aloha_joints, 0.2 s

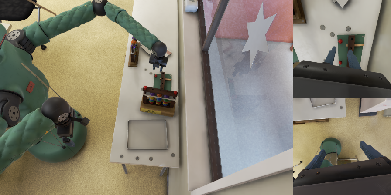R joints 7 118 21 128 129 -92 42, 470 -403 384, 0 0 -100, 0 -100 0, 110. L joints 100 27 -101 79 95 -88 118, 919 106 114, 3 8 -100, 92 -40 0, 37. Torso joints 452. Base. Camera 731 -736 1221, 7 49 -87, 99 -10 3
[1.742, 0.473, -1.756, 1.384, 1.660, -1.531, 2.058, 0.34, 0.122, 2.063, 0.360, 2.228, 2.248, -1.614, 0.735, 1.00, 0.452, 0.000, 0.000, 0.000]

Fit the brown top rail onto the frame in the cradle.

[1.700, 0.418, -1.735, 1.303, 1.691, -1.502, 2.192, 0.34, 0.123, 2.062, 0.359, 2.230, 2.247, -1.614, 0.735, 1.00, 0.452, 0.000, 0.000, 0.000]
